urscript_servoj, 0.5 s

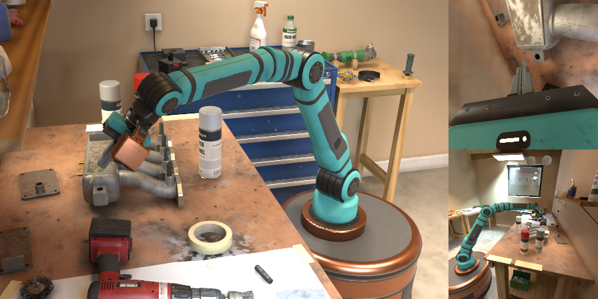R joints -34 26 64 -25 57 -49, 908 487 1026, 65 2 -76, -76 -1 -65, 0. Base. Camera 819 1645 1614, -16 -88 -44, -99 17 2
servoj([-0.6014, 0.4520, 1.1148, -0.4306, 0.9961, -0.8608])
rq_move(255)
set_base([0.000, 0.000, 0.0000])

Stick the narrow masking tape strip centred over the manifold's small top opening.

servoj([-0.6010, 0.4567, 1.1120, -0.4349, 0.9980, -0.8621])
